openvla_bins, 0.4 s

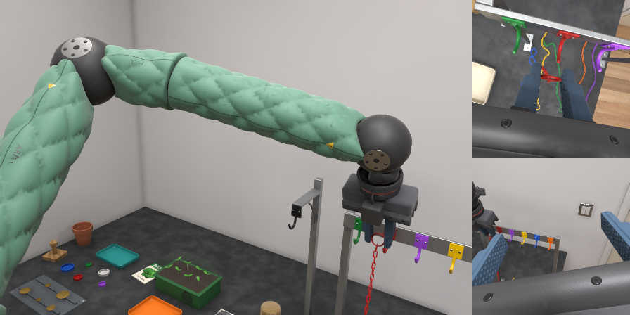R 365 43 305, 34 -21 91, 91 -16 -38, 110. L 257 144 729, 19 79 58, 82 19 -53, 24. Camera 1598, 2 -95 -31

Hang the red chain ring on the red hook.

127 127 128 128 128 128 255 132 128 126 128 128 128 0
